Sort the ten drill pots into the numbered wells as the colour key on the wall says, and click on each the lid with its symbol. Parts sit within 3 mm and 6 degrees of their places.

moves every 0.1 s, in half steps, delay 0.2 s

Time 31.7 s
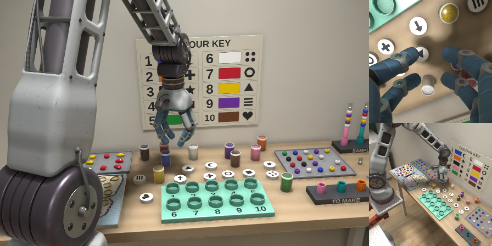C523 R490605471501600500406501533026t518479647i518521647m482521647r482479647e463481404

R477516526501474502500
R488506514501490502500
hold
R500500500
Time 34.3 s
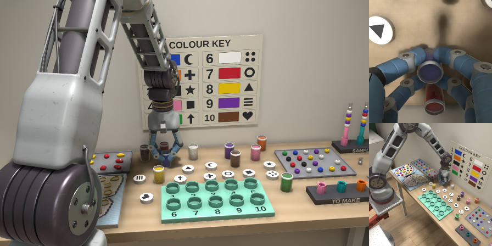C523 R482624483500600500400500494007t518488646i518511646m482511646r482489646e464491421

R511438443
R513448422
R513464412
R514482406
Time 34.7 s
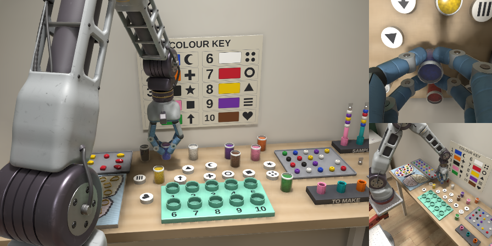C523 R483613476500600500400500494006t519489646i518511646m482510646r482490646e462484411

R515492404
R515502411
R513510422
R509516444
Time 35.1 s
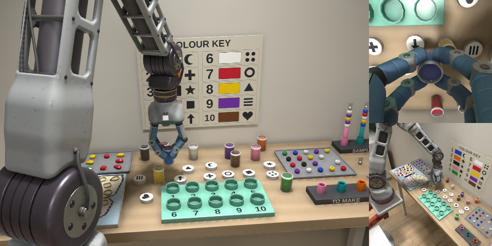C523 R486608460500600501400500494006t519489646i518511646m482510646r482490646e461477396

R506518464
R503512483
hold
hold
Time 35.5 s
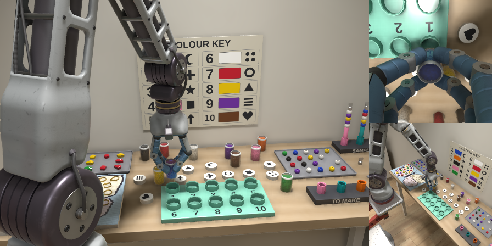C523 R488611445500600501400500494006t519489646i518511646m482510646r482490646e461475390

hold
R500516503499500498500
R500532503
R501538502
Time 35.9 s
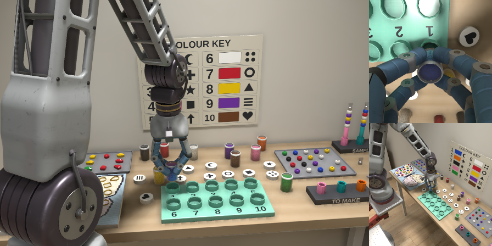C523 R488612444500600500400500494006t519489646i518511646m482510646r482490646e461475390

R500530500
R500524500
R500518500
R500512500
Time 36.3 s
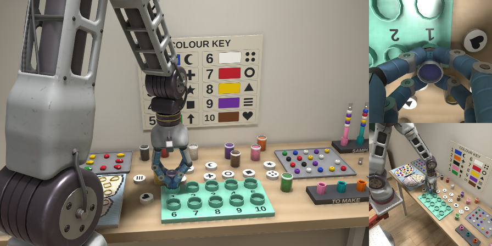C523 R488618444500600500400500494006t519489646i518511646m482510646r482490646e463477396

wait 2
R500500500i500498499m500498499r500502499
Rt500501500i500499500m500499500r500501500
Rt500499500i500501500m500501500r500499500
R500500500
Rt500499500i500501500m500501500r500499500
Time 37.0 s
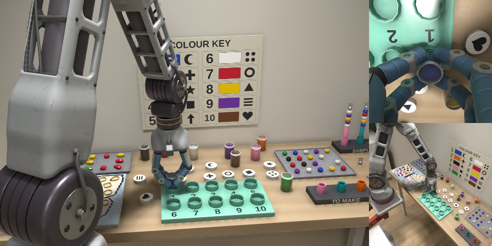C523 R488620444501600500400501494007t519488646i518511646m482511646r482489646e464478398

Rt500498500i500502500m500502500r500499500
Rt500496500i500504500m500504500r500496500
Rt500492500i500509500m500509500r500491500
Rt500493500i500510500r500490500
R500490500i500506501m500506501r500494501
R500474500
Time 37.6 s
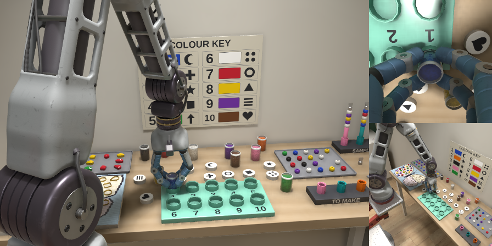C523 R488620444501600500400501494015t519484646i518515646m482515646r482485646e464478398

R506448505502500499500
R517422513503500500500
R537420530
R559442549503500500500
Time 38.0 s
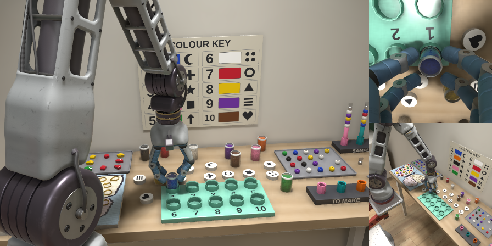C523 R489615445501600500400501494026t519479646i518521647m482520647r482479647e462476393

R574470563
R580486568503500500500
R583500571
R584506570
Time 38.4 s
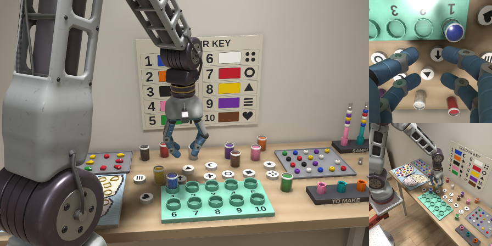C523 R497603452500600502400501494026t519479646i518521647m482521647r482479647e464476391

R583510568502500499500
R583512568504500499500
R582514570
R582516570504500499500
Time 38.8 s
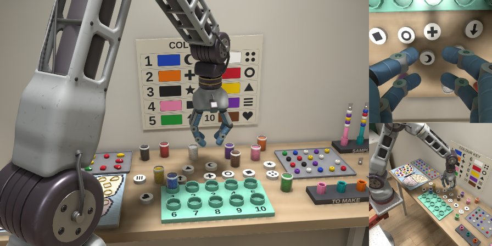C523 R517603468500600503400500494026t519479646i518521647m482521647r482479647e474483403

R582516570
R582516570
R582518570503500500500
R580518568504500499500
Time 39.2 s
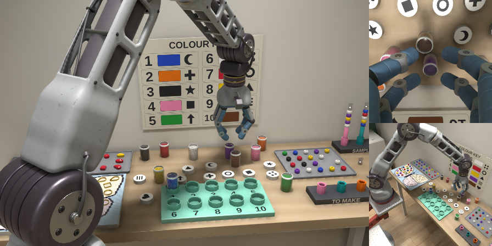C523 R534606482500600505400500494026t519479646i518521647m482521647r482479647e486494414

R577518566
R570518560503500498500
R557520545504500499500
R539518531
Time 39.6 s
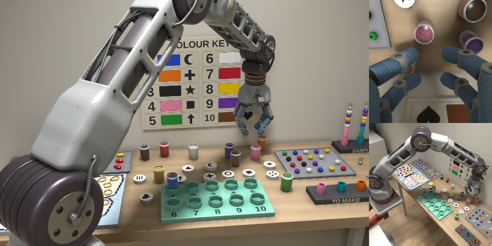C523 R550610497499600507400500494026t519479646i518521647m482521647r482479647e497509425

R521512519
hold
R501500502
hold
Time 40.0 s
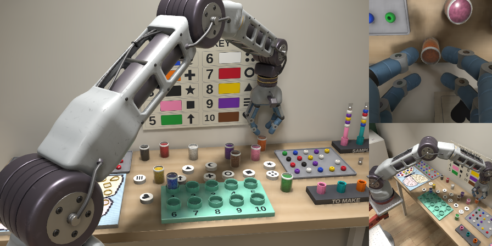C523 R560614504499600508400500494026t519479646i518521647m482521647r482479647e503519430

Rt500499501i500499500r500501500
R497518500t500503501i500496500m500496500r500504500
R497544500t500506500i500494500m500495500r500505500
R497556500m500495500r500505500
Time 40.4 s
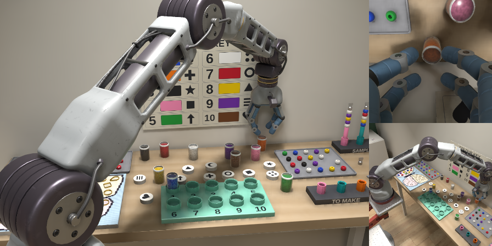C523 R560614504500600509400500494026t519479647i518521647m482521647r482480647e503519430

R499546498t500506500i500494500m500495500r500505500
R500526500t500505500i500495500m500495500r500505500
Rt500502500i500496499m500496499r500504499
Rt500504499i500494498m500494498r500506498
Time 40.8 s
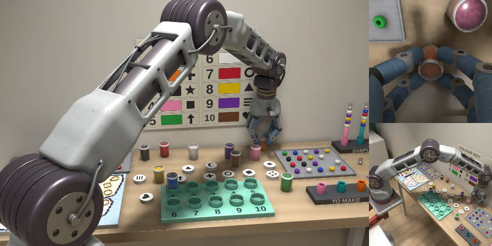C523 R559623504500600509400500494012t519486647i518514647m482515647r482485647e504523431

Rt500501500i500498500m500499500r500501500
Rt500504498i500495498m500495498r500505498
Rt500503499
hold
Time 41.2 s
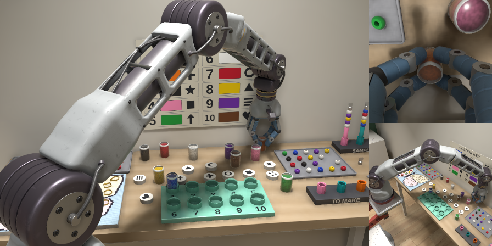C523 R559624504500600509400500494007t519488647i518511647m482512646r482488646e504523432

R499486498
R494464495m500497499
R482442481
R466430466
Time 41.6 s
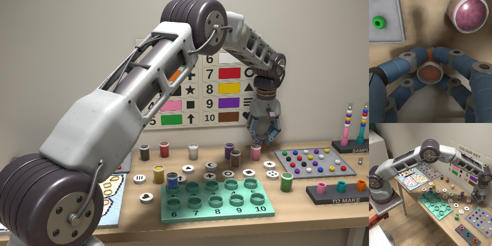C523 R559622504500600509400500494005t519489646i518510646m482511646r482489646e504523431

R451432449
R440446437
R433462430497500500500
R429474428
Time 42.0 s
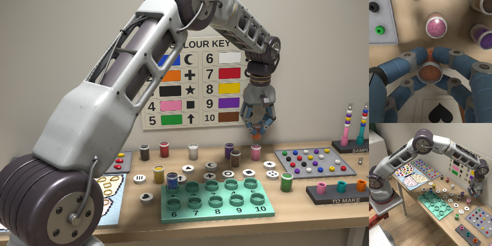C523 R551609496500600509400501494005t519489646i518510646m482511646r482489646e498509425

R428484426
R429490425
R428494426
R427500425
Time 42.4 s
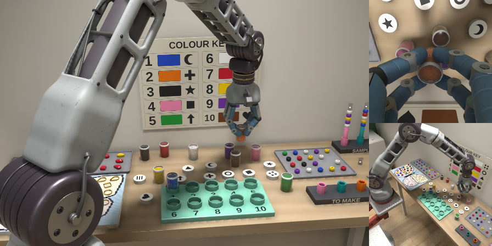C523 R537604481501600508400501494005t519489646i518510646m482511646r482489646e487494413

R427504425
R428508426
R428512426
R429518425497500500500
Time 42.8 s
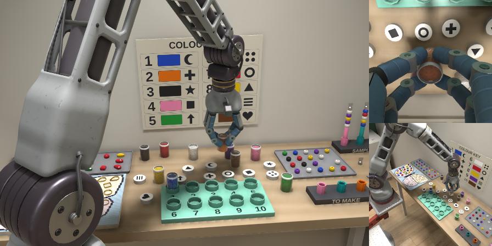C523 R521604465501600508400501494005t519489646i518510646m482511646r482489646e477484402

R433522430
R439526438
R453528452
R471528469
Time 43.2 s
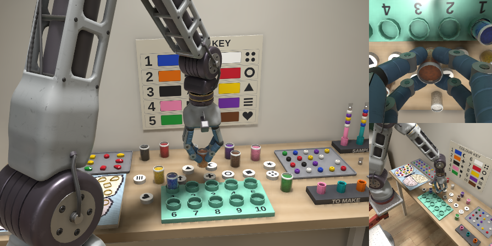C523 R507608450501600507400502494005t519489646i518510646m482511646r482489646e469478393

R485520486
R494508495
R499502498
hold
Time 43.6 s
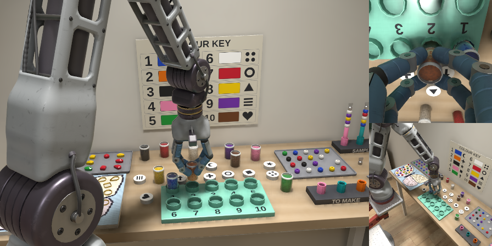C523 R501612445501600507400501494005t519489646i518510646m482511646r482489646e467476391

hold
R500506500
R498518501498500497500
R498526501
R498528501
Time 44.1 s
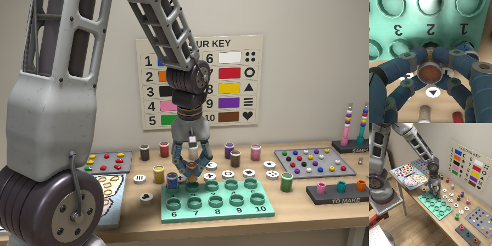C523 R501614445501600507400501494005t519489646i518510646m482511646r482489646e467477391

R500526500
R500524500
R500514500
R500506500
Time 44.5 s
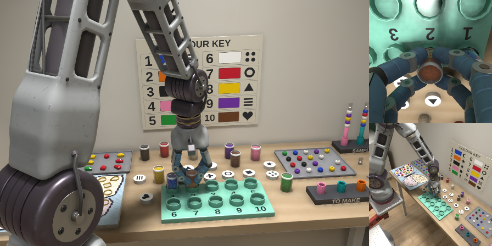C523 R501619445502600506400503494005t519489646i518510646m482511646r482489646e469479395

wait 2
Ri500497499
R500500500t500501500i500499500m500499500r500502500
Rt500499500i500501500m500501500r500499500
hold
R500500500t500499500m500501500
Rt500499500i500501500m500501500r500499500
Rt500498500i500502500m500502500r500498500
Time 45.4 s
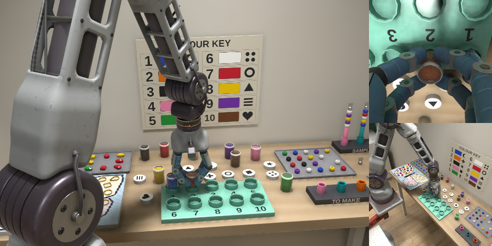C523 R501620445502600506400503494006t519489646i518511646m482511646r482488646e470479397

Rt500493500i500506500m500506500r500494500
Rt500491500i500511500m500510500r500490500
Ri500509500
R500490500i500505501m500504501r500496501
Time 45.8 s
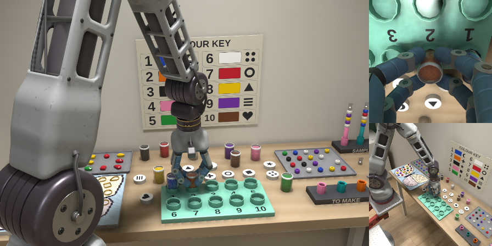C523 R501620445502600506400503494011t519486646i518513646m482513646r482486646e470479397

R500474500498498501500m500501501
R496446505498494501500
R490418514498494501500
R473418534497494500500
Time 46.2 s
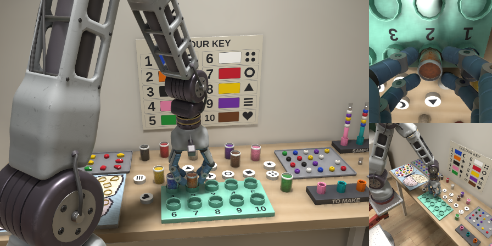C523 R501618445502600506400502493027t519479646i518521646m482521646r482479647e469478395

R454442563497494500500
R439476583498492501500
R435498588498492501500
R434514589498494501500
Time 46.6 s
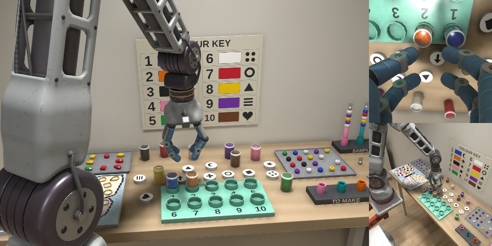C523 R496603452502600504401502489026t519479646i518521647m482521647r482479647e461475389

R434520589498494501500
R434524589500494503500
R435526588500494503500
R438528581498494501500
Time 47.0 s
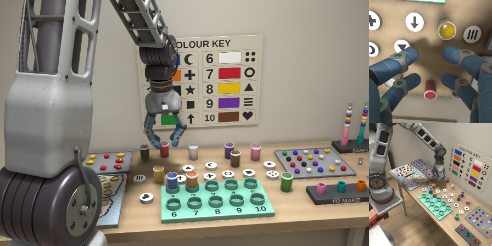C523 R482605470501600502401502484026t519479646i518521647m482521647r482479647e459479401

R443528575498492501500
R456526559
R470522541501494502500
R483516522
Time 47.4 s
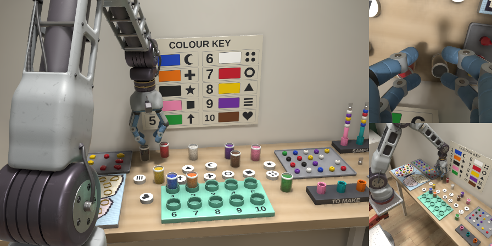C523 R469610487501600501402501479026t519479646i518521647m482521647r482479647e456486416

hold
R500502500500500500500
hold
R500500500i500499500r500501500
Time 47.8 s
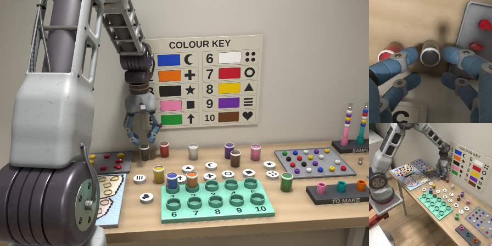C523 R465614493500600501403500476026t519479646i518521647m482521647r482479647e454489421

R500516500t499503500i500496500m500496500r500504500
R500544500t499507500i500495500m500495500r500505500
R502554499t500510500i500495500m500495500r500505500
R502544499t500504500i500495500m500495500r500506500
